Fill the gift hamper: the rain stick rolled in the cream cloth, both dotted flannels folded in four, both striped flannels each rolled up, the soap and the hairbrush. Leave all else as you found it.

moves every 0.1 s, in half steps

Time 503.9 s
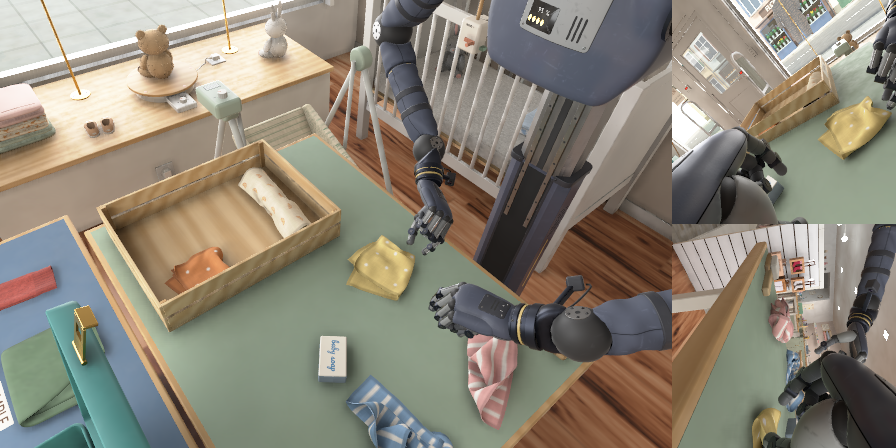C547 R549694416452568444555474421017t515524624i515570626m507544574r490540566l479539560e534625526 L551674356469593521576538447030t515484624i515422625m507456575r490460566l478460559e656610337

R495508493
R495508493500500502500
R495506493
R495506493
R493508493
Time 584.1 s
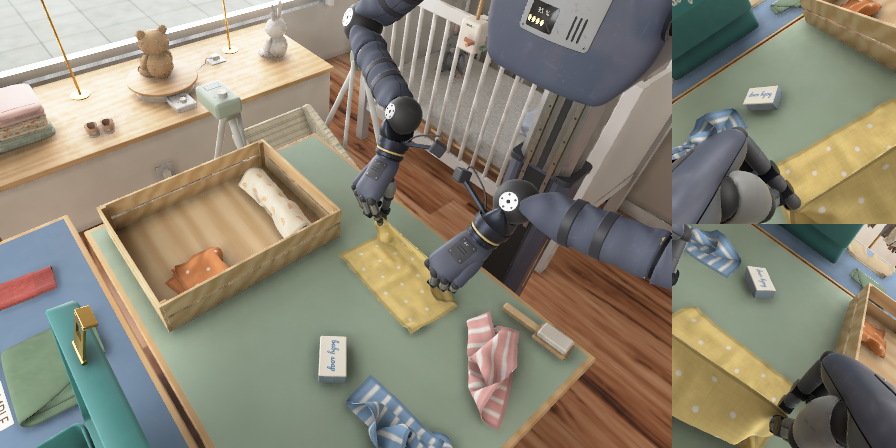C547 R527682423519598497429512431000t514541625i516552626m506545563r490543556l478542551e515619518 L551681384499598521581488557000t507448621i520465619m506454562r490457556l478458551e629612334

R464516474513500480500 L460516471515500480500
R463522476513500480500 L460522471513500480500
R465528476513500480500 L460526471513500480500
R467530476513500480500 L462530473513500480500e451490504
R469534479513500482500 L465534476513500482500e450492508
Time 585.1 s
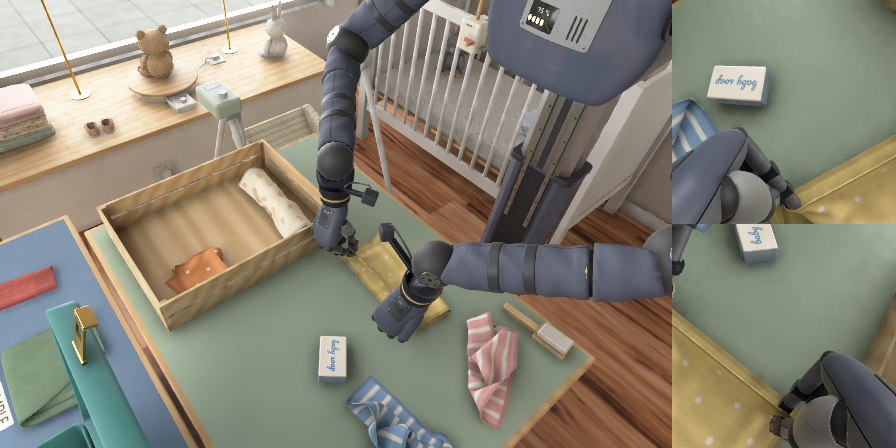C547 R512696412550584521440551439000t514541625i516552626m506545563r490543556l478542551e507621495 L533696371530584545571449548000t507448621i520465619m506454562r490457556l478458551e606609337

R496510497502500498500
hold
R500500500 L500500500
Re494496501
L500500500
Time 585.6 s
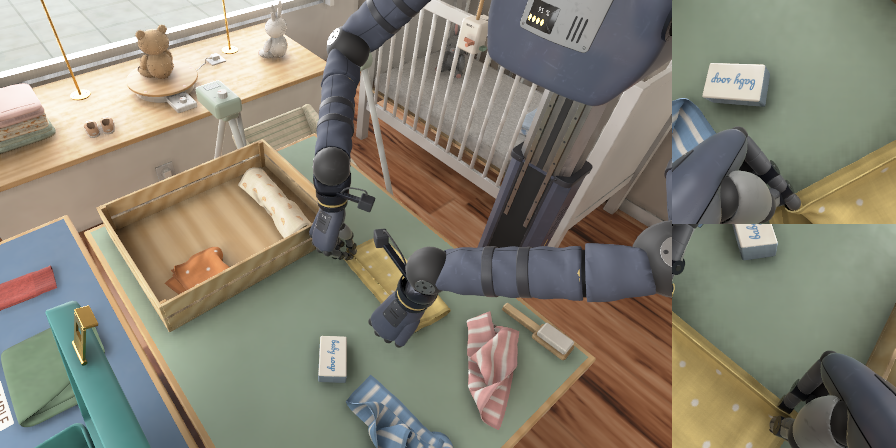C547 R511698412551583522440553440000t514541625i516552626m506545563r490543556l478542551e507622494 L533698371532583546570447548000t507448621i520465619m506454562r490457556l478458551e605610339

hold
hold
Rt502517494i503482493 Lt509489496i501505497
Rt502508496i502491496m500499503r500498502l501499502 Lt509499500i499495502m500502504r500501502l501501502
Rt501495499i499505499m500499506r500499504l501499503 Lt508515503i497479506m500502508r500501504l501502505
Rt500489500i497513500m500498509r500498509l500499505 Lt506523503i495468507r500502509l501502507
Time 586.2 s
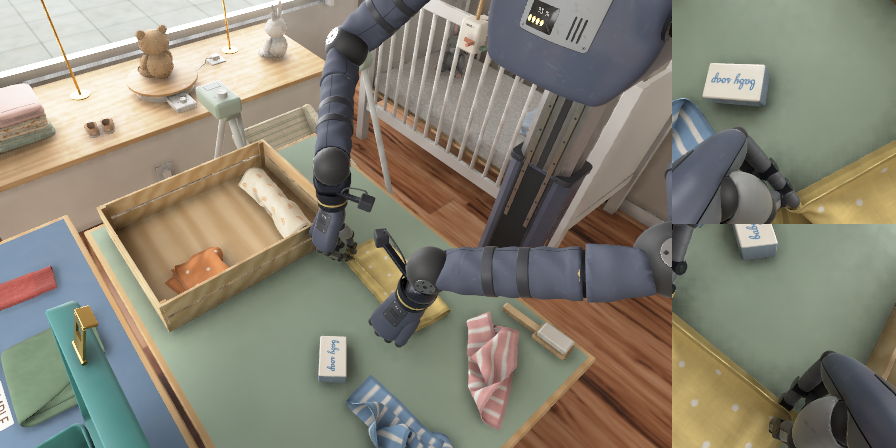C547 R511698412551583522440552440000t515538624i517554625m506544567r490542559l479541553e506621494 L533698371532583546570447548000t508451620i519461619m506456568r490458559l479460554e605610338

Rt500487500i497514499m500499508l500499504 Lt507526504i496468506l500501506
Ri498510500m500500505 Lt508529505i495464507m500500505
Rt499497500i499503500r500500502l500500502 Lt512529505i495464506m500501504r500500502l500500502
Rl500500502 Lt504507501i499493501
Rt500501500 Lt500496500i500501500
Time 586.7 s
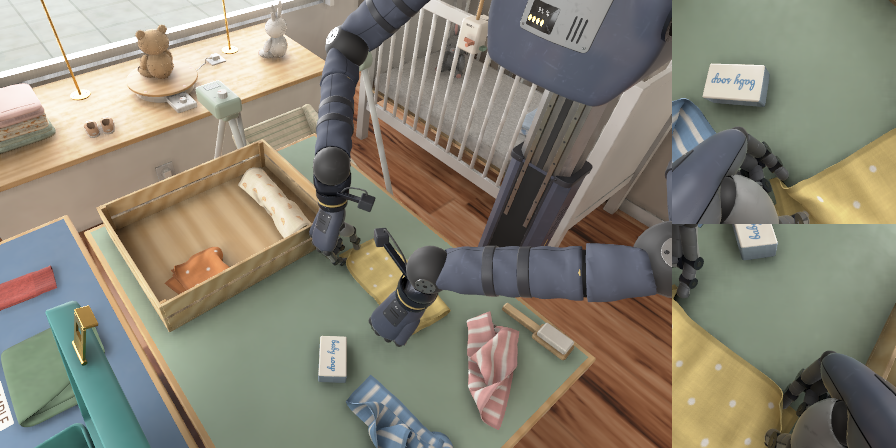C547 R511698412551583522440552440012t515528624i515566625m506543574r490541566l478540558e506621494 L533697371532583546570447548023t517480625i515428625m506457574r490459566l479461559e605610338

Lt498493500i500504500
Rl501500501 Lt498495500i500504500
Li500504500
Rl500499501
Rl500499501
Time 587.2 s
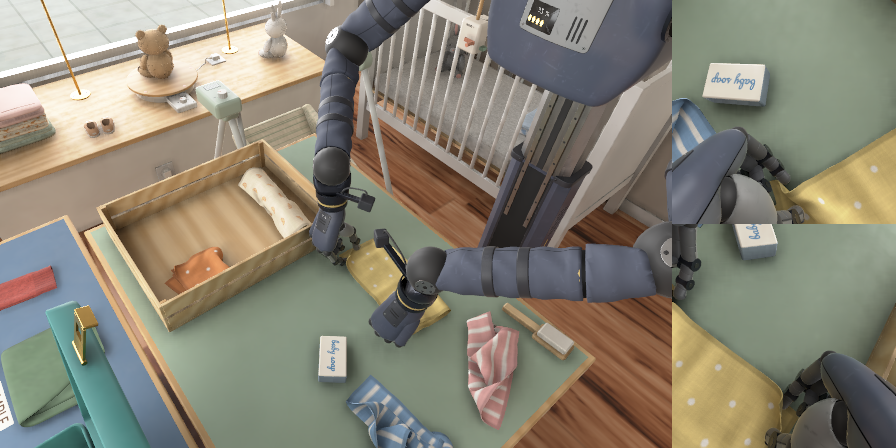C547 R511698412551583522440552440011t515529624i515566625m506543574r490541566l478539559e506621494 L533698371532583546570447548013t515473625i515434625m506457574r490459566l479461559e605610338

hold
L500500500
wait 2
R496494497 L496498497
R493488493 L491494492
R490482488 L487488490498498500500
R490476486498500502500 L487480490
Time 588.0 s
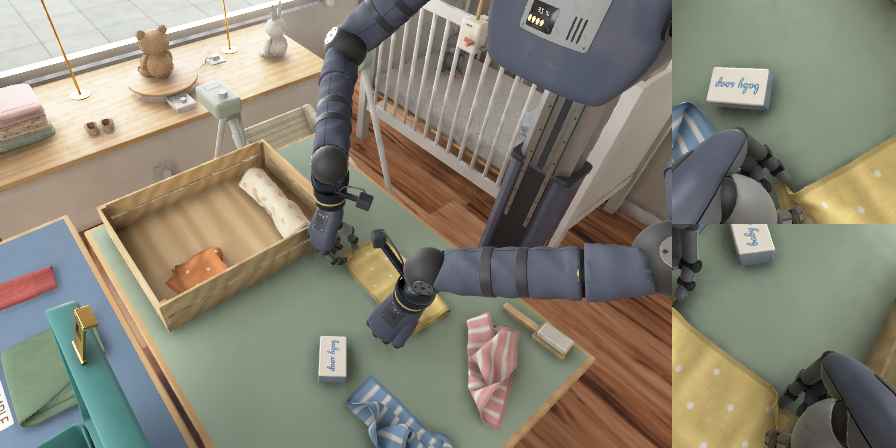C547 R510696411551583522440552440011t515529624i515566625m506543574r490541566l478539560e505621493 L532697370532583546570447548013t515473625i515434625m506457574r490459566l479461559e604609338

R492466489492500509500 L491470492495500507500
R497458491487500518500 L497462491490500514500
R505456495484500524500 L505458495487500520500e529480472
R511458496482500525500 L509456497485500520500
R512460500482500525500 L512458500484500522500
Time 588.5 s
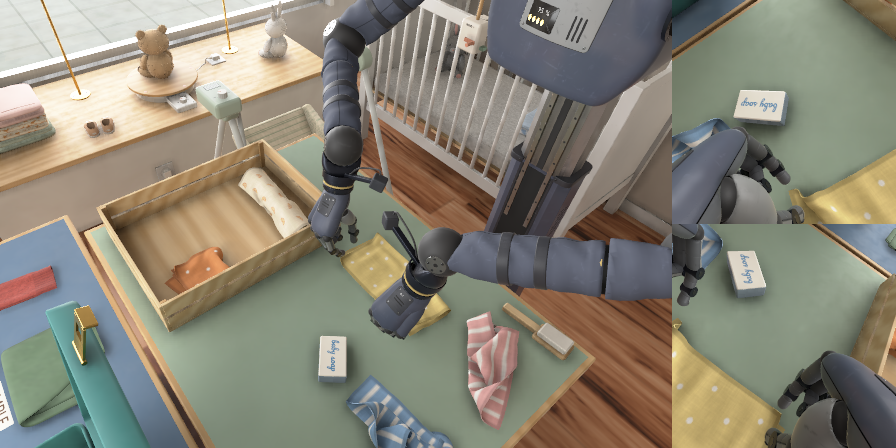C547 R509686407537592511433535434011t515529624i515566625m506543574r490541566l478539560e505619498 L530687368520591537575461553013t515473625i515434625m506457574r490459566l479461559e609605333

R516462503482500523500 L513464504484500522500
R517466505484500522500 L517468507485500520500
R521472506487500520500 L519472509487500518500
R519478507489500516500 L517478509489500516500
R515484507492500511500 L513486506492500511500
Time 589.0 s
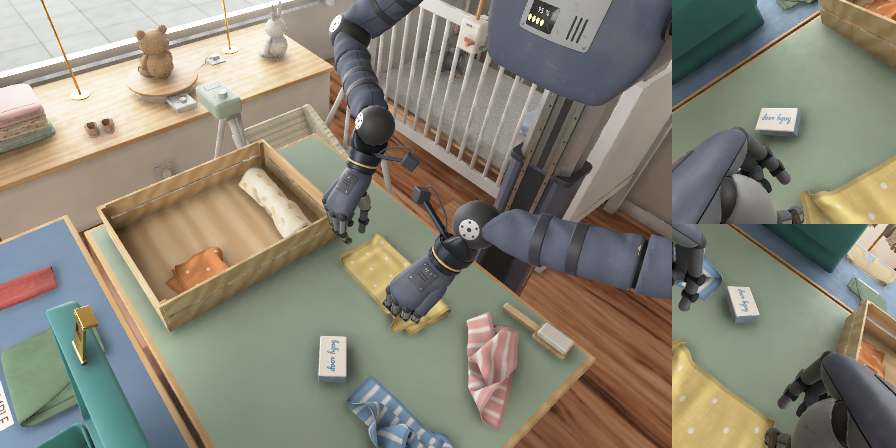C547 R513677408518598498428512431011t515529624i515566625m506543574r490541566l478539560e508619506 L534679369504597525580483557013t515473625i515434625m506457574r490459566l479461559e619605330

R508494503495500505500 L508492503495500505500
hold
hold
R498500500
L500500500
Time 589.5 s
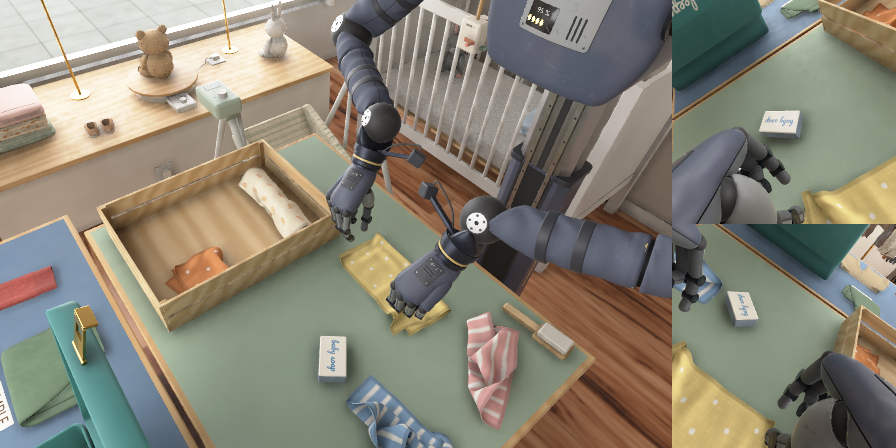C547 R514677408516599495428509431011t515529624i515566625m506543574r490541566l478539560e509620508 L535678369501597522581486557013t515473625i515434625m506457574r490459566l479461559e620606330

hold
Rt500503500i500496500 Lt500504500i500496500
R502500502t500504500i500495500 L498500502500506502500t500509500i500491500
R504500503500500502500t500504500i501495500 L496500501499512504500
R507500505t500504500i501494500 L495500503499518506500
R511500506497500504500t500504500i501495500 L495502503499524508500
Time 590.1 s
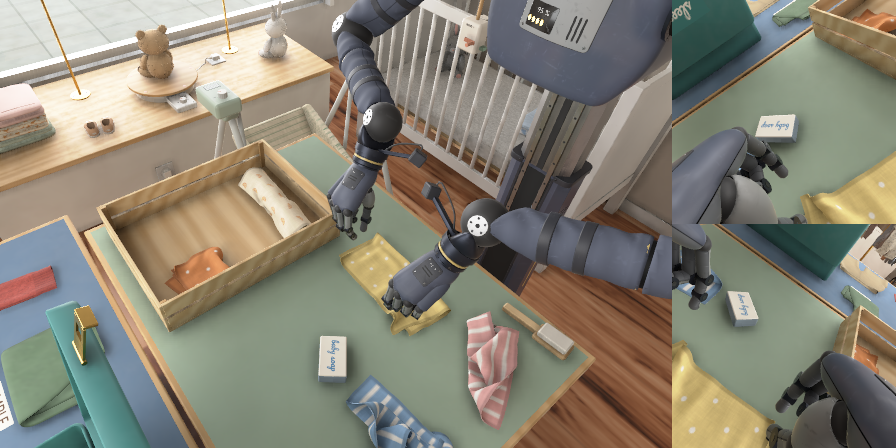C547 R514677409515599495428508431005t515532624i516561626m506543574r490541566l478539560e510620508 L534678369501598522584488553025t515481625i515426625m506457574r490459566l479461559e621605330

R511500506497500506500t500504500i500495500 L493502503498530510500e502484490
R513500508497500506500t500504500i500495500 L491502503498532510500
R515502509497500506500t500504500i501495500 L491504505496532510500
R514502510497500508500t500504500i501495499 L493504507496534512500
R516502511497502508500t500504500 L493504505498534512500
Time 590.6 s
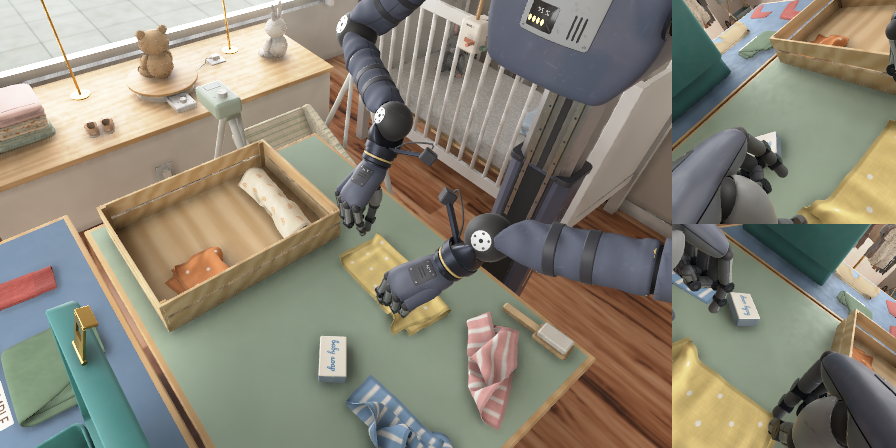C547 R518677411510599492428502431000t515539624i517552626m506543574r490541566l478539560e513621511 L532679371498598519597497524026t515482625i515425625m506457574r490459566l479461559e621602328

R518502511495502507500t500504500e510504512 L493506503498532510500
R520504511494500509500t500504499i500495499r500500499l500500499 L495508503498532510500
R518504511494500511500t500504498m500500497r500500497l501500498 L495508503498534510500
R518502511494502509500i501494498l501500497 L495508503498534510500
R520504511494502509500i501494498m500500497r500500497 L495510503498534510500
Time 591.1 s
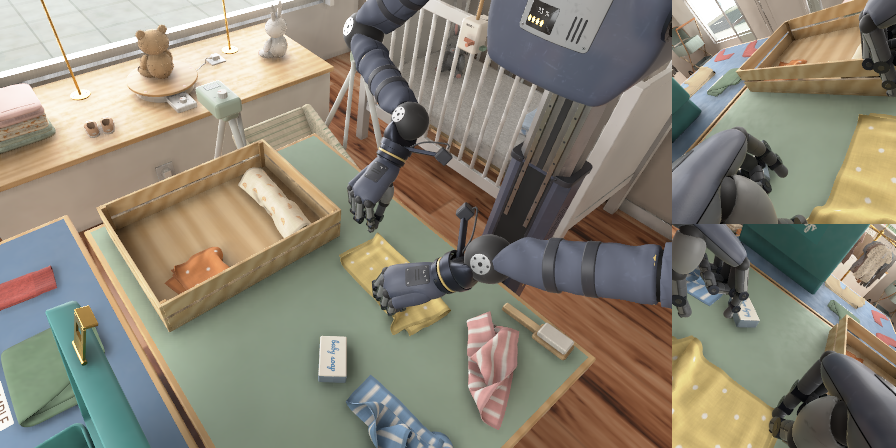C547 R522677414502599487427492432000t515540624i517551625m506543572r490541564l479539558e517622515 L530681372495598519600507493026t515482625i515425625m506457574r490459566l479461559e618596325

R522504512494502511500t501505499m500500497r500501498l500501498 L495510503496534510500
R522504512494502513500r500501498 L496510501496532512500
R522504512494502513500l500501499 L498510502498532512500
R522506512494500511500i501496499 L500512502498532510500
R524506512494500511500t500504498l500500499 L498512502498534510500
